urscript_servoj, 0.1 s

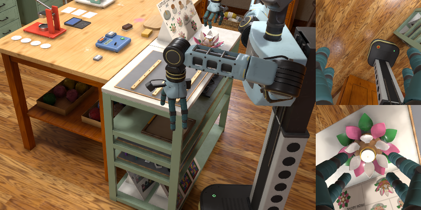R joints 44 126 -72 80 -60 73 94, 173 -705 1042, 1 -1 -100, 76 64 0, 59, tips 19 -38 131, 19 38 131, -19 38 131, -19 -37 131. L joints -15 128 26 99 -53 90 -53, 431 348 1190, 0 0 -100, 24 -97 0, 112, tips 19 66 131, 19 -66 131, -19 -66 131, -19 66 131. Torso joints 738. Base. Camera 491 1308 1918, -1 -81 -59, -100 -1 3
servoj([0.7600, 2.1968, -1.2630, 1.4009, -1.0511, 1.2823, 1.6445]) # right
rq_move(119) # right
set_thumb([0.019, -0.038, 0.131]) # right
set_index([0.019, 0.038, 0.131]) # right
set_middle([-0.019, 0.038, 0.131]) # right
set_ring([-0.019, -0.037, 0.131]) # right
servoj([-0.2602, 2.2286, 0.4494, 1.7254, -0.9256, 1.5777, -0.9297]) # left
rq_move(0) # left
set_thumb([0.019, 0.066, 0.131]) # left
set_index([0.019, -0.066, 0.131]) # left
set_middle([-0.019, -0.066, 0.131]) # left
set_ring([-0.019, 0.066, 0.131]) # left
set_torso([0.738])
set_base([0.000, 0.000, 0.0000])

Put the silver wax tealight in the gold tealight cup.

servoj([0.7599, 2.2617, -1.2305, 1.4429, -1.0326, 1.3284, 1.6443]) # right
rq_move(117) # right
set_ring([-0.019, -0.038, 0.131]) # right
set_base([0.000, 0.000, 0.0002])
